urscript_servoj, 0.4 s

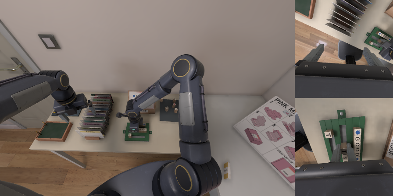R joints 1 52 21 112 -62 42 0, 405 -79 56, 0 0 -100, 93 -36 0, 16. L joints -23 22 -11 98 -17 66 20, 445 166 275, 0 0 -100, 0 -100 0, 110. Torso joints 526. Base. Camera 46 -26 776, 61 -22 -76, -34 -94 0
servoj([0.0107, 0.9128, 0.3742, 1.9483, -1.0748, 0.7383, 0.0037]) # right
rq_move(218) # right
servoj([-0.3977, 0.3810, -0.1934, 1.7176, -0.2986, 1.1438, 0.3525]) # left
rq_move(0) # left
set_torso([0.526])
set_base([0.000, 0.000, 0.0000])

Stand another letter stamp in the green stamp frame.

servoj([0.0094, 0.9222, 0.3640, 1.9470, -1.0856, 0.7274, 0.0111]) # right
rq_move(255) # right
set_base([0.000, 0.000, 0.0002])
